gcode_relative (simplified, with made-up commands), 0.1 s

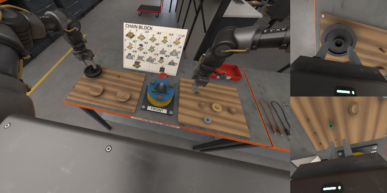R 541 -207 86, 0 0 -100, -100 4 0, 27. L 599 507 74, 0 0 -100, -3 -100 0, 58. Base. Camera 117 13 587, 51 10 -86, 19 -98 0

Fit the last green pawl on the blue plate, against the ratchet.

T1 G91 G1 X3.4 Y-10.7 Z-8.7
